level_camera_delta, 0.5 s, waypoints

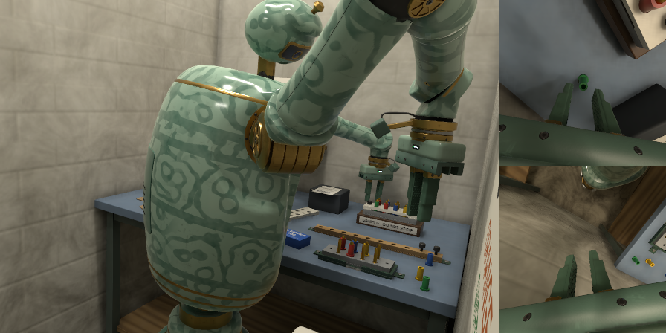R 294 173 632, -1 100 0, -20 0 98, 19. L 472 345 1394, -1 100 1, -99 -1 -15, 28. Base. Camera 1203, 1 18 98, 100 -7 0

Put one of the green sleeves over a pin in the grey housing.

R500500500 L499531499501500499500 B500500500
